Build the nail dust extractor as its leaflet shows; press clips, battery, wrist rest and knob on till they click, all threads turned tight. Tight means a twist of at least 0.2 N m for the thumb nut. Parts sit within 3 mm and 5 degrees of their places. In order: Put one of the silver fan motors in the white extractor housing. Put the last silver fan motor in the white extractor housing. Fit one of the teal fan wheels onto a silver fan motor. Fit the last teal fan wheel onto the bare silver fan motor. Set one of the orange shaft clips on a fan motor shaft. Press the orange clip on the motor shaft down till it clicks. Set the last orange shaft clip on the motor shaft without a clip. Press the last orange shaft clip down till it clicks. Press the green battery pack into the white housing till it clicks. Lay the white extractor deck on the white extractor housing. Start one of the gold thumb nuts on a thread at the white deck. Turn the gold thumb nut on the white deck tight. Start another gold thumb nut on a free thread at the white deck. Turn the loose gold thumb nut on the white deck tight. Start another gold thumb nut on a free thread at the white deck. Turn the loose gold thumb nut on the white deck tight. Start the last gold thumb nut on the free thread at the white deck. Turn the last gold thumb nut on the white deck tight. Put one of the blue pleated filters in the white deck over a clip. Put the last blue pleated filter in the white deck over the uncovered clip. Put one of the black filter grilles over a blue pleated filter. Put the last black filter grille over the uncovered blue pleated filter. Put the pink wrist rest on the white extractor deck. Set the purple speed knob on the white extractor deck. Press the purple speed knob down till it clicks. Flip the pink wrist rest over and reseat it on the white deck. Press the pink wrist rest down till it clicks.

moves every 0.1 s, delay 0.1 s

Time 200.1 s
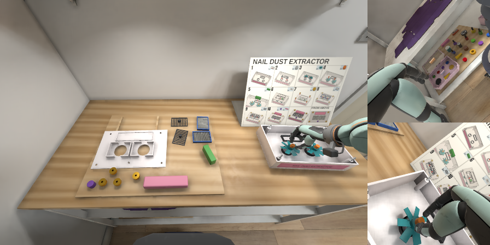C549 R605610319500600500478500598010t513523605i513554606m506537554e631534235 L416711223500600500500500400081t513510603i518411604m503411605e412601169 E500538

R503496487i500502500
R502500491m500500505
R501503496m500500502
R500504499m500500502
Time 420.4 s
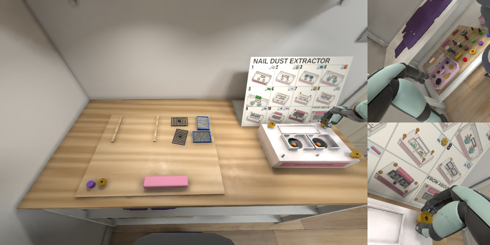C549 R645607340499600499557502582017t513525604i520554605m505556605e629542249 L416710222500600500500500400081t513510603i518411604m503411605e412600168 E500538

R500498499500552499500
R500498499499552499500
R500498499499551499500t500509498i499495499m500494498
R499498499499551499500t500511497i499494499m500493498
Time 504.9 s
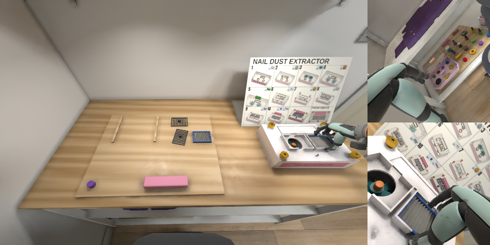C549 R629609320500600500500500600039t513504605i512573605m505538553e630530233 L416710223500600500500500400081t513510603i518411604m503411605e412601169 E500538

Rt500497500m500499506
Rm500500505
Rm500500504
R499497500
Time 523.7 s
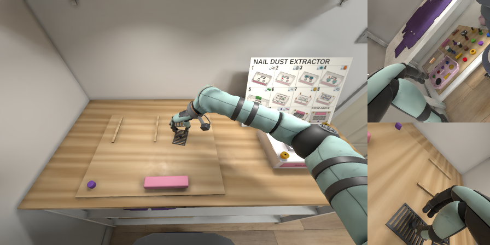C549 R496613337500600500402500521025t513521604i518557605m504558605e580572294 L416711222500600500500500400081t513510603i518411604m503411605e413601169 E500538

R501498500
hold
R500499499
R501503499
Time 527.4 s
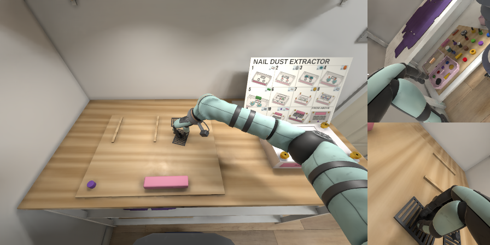C549 R497621337500600500403500522005t513529604i517547605m504546605e580576293 L416711222500600500500500400081t513510603i518411604m503411605e412601169 E500538

R532481495500507500500
R542482494500512500500
R548485493500514500500t500508497i500495498m500497499
R551488493499515500500t500509497i500494498
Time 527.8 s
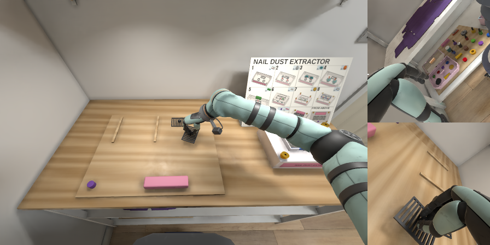C549 R509614335500600501405500532005t513529604i517547605m503546605e593571289 L416711222500600500500500400081t513510603i518411604m503411605e412601169 E500538

R551489493499515500500
R551490493500515500500m500496498
R551490493500515500500
R551490493499515500500
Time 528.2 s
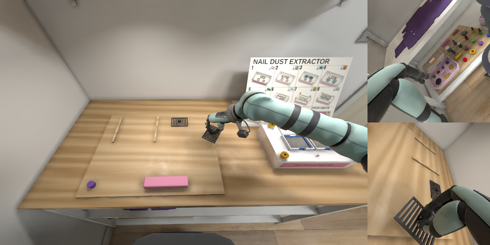C549 R531609332499600501415499553004t513530604i518547605m503546605e611566278 L416710223500600500500500400081t513510603i518411604m503411605e412601169 E500538

R550490494499515499500
R550490494500515499500
R550489493500515500500t500507498i500495499m501497499
R550489493500515500500t500505498i500496499m501498499
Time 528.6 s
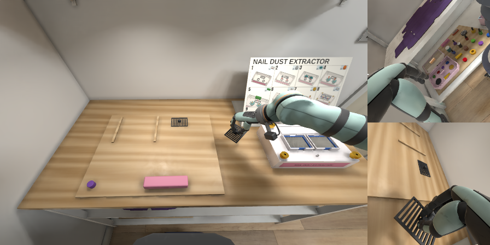C549 R554605330500600501430499571004t513530604i518547605m503546605e623557263 L416710223500600500500500400081t513510603i518411604m503411605e412601169 E500538

R550490493499515499500
R550490493499515500500m500497499
R550490493500515500500i499497498
R550489493500515499500
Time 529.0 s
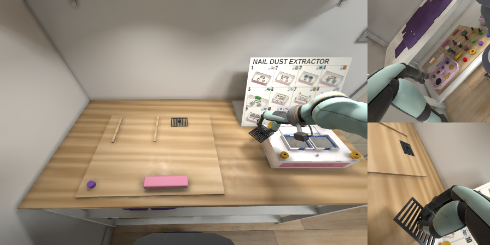C549 R576601327499600500448500585005t513529604i518547605m504546605e630545248 L416710223500600500500500400081t513510603i518411604m503411605e412601169 E500538

R551489493500515499500
R550490493500515500500
R550490493500515500500
R550490493500515499500
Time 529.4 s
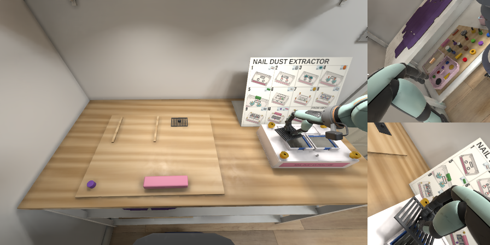C548 R598597324499600501469499595005t513529604i517547605m503546605e631532237 L416711223500600500500500400081t513510603i518411604m503411605e412601169 E500538

R550491494500515499500
R546495494500514499500t501507498i500496499
R541502494500512499500t501508498i500495499
R530507495500509500500t501509497i500494498m500496498
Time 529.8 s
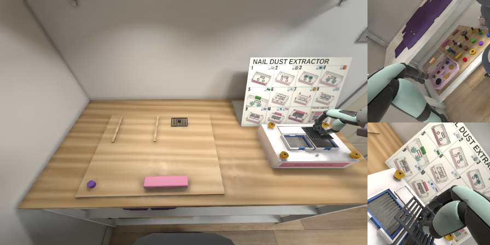C548 R620595322500600501491499600005t513529604i517547605m503546605e629524231 L416711223500600500500500400081t513510603i518411604m503411605e412601169 E500538

R518511497500505500500
R508510498500502499500t500508498
R502504499t500506499i499496499m501497499
hold
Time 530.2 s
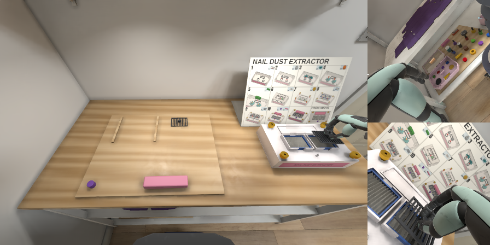C549 R629599320500600501500499600004t513530604i518546605m503545605e629525231 L416710223500600500500500400081t513510603i518411604m503411605e412601169 E500538

hold
hold
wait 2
R498498500
hold
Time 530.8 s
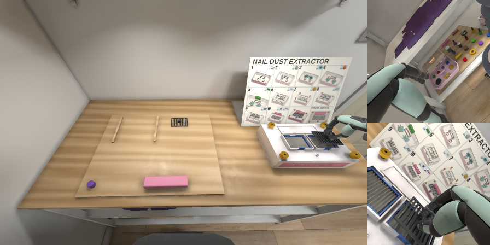C548 R630600320500600501500499600004t513529604i517547605m504546606e629525231 L416710223500600500500500400081t513510603i518411604m503411605e412601169 E500538

hold
hold
R498504499495498501500
R497510499491495502500
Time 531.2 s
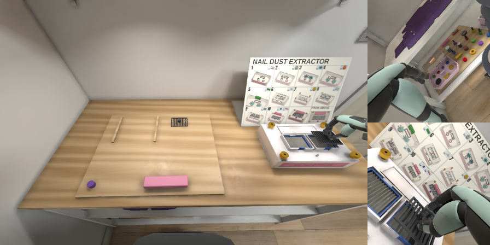C548 R629600321500600499499501600004t513529604i517547605m504546606e629525231 L416711223500600500500500400081t513510603i518411604m503411605e412601169 E500538

R498508500494496502500
R499504500
R501501499
R502499498500500499500
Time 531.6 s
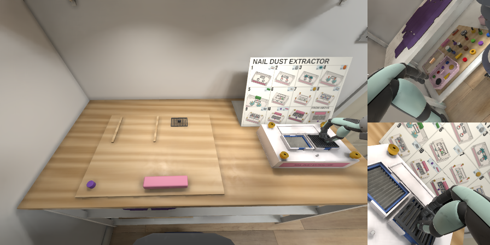C549 R629604320498600492495508600004t513529604i517547605m504546606e630530233 L416710223500600500500500400081t513510603i518411604m503411605e412601169 E500538

R501498499
R499499501500500498500
R498499502
R498499501501500498500
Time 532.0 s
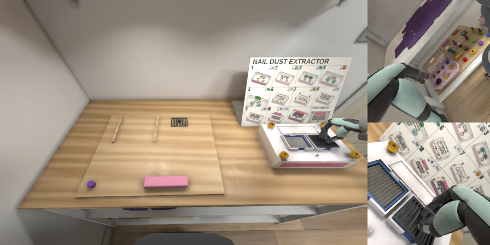C548 R629604321500600492495508600004t513529604i517547605m504546606e630531234 L416710223500600500500500400081t513510603i518411604m503411605e412601169 E500538

R499500500504500498500
R499501498506500499500
R498501497506500500500t500508497
R499500497506500500500t500509497
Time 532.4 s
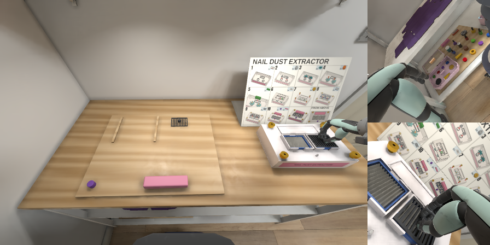C548 R629605321502600498495502600004t513529605i517546605m504545605e630530233 L416711223500600500500500400081t513510603i518411604m503411605e412601169 E500538

R499499498
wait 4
Rt500506498i500497499
Rt500502500i500499500m500499500
R500498499t500499500i500501500m500501500
R500497499t500499500i500501500m500502500
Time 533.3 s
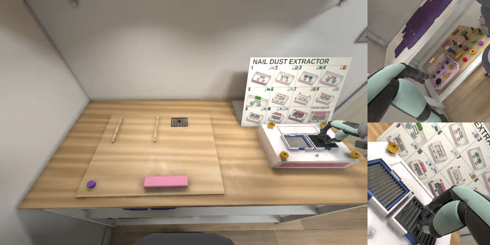C548 R629606320501600502495498600005t513528605i517547605m504546606e630528232 L416711223500600500500500400081t513510603i518411604m503411605e412601169 E500538

R499495499t500498500i500502500m500502500
R499492500t500498500i500503500m500503500
R499489500t500494500i500507500m500507500
R498488499t500492500i500509500m500511500
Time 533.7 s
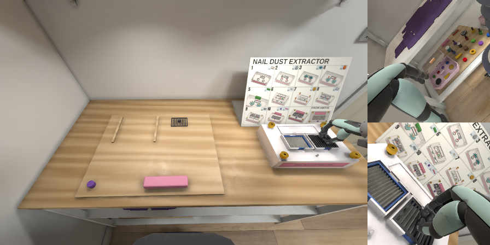C549 R629604320501600502495498600010t513526605i517550605m504549606e630527232 L416710223500600500500500400081t513510603i518411604m503411605e412601169 E500538

R493487501500499500500t500495500i500508500
R485486504500498500500
R472490507500496500500
R461495510500494500500
